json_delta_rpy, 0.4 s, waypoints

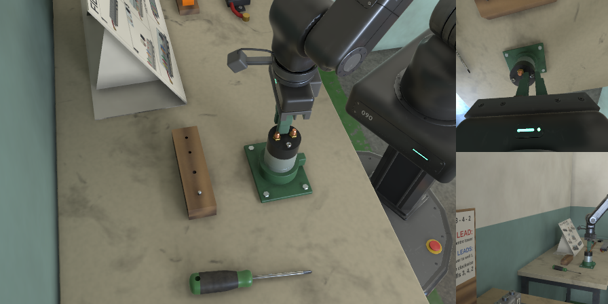R 382 -129 121, 0 0 -100, -58 -81 0, 12. Camera 803 160 731, -41 -41 -82, -74 67 4

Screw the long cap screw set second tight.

{"arm": {"position": {"x": -0.2, "y": -0.4, "z": -1.5}, "rotation": {"roll": 0.0, "pitch": 0.1, "yaw": 11.1}, "grip": 0.00}}
